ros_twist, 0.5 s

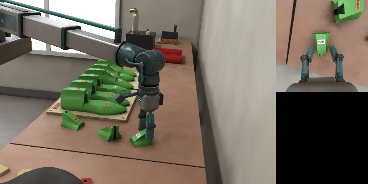R 831 -408 40, 0 0 -100, -47 88 0, 52. Camera 907 -1310 493, -11 94 -33, 99 14 5

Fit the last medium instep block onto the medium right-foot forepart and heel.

twist: {linear: {x: 0.000, y: 0.000, z: -0.001}, angular: {x: 0.00, y: 0.00, z: 0.00}}
gripper: {position: 0.012}
